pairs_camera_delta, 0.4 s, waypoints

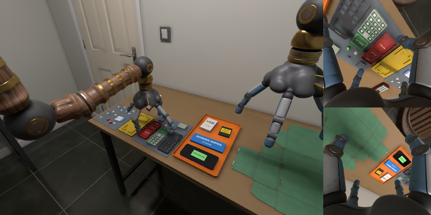R 349 40 494, 5 85 53, -78 -30 55, 195, tips 0 -110 179, 109 0 179, 0 109 179, -109 0 179. L -61 67 827, 5 84 54, -58 46 -67, 145, tips 0 83 179, 146 0 158, 0 -82 179, -146 0 157. Base. Camera 1358, -5 -85 -53

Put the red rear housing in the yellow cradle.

R: position x=+0 y=+0 z=+0 thumb thumb_x=+0 thumb_y=+0 thumb_z=+0 middle middle_x=+0 middle_y=+0 middle_z=+0 | L: position x=-3 y=+36 z=+16 rotation rx=-0.2 ry=-0.1 rz=+0.2 grip=+1 thumb thumb_x=+0 thumb_y=-1 thumb_z=+0 index index_x=+1 index_y=+0 index_z=+0 middle middle_x=+0 middle_y=+0 middle_z=+0 ring ring_x=-1 ring_y=+0 ring_z=+0 | base forward=+0 left=+0 turn_left=+0.0
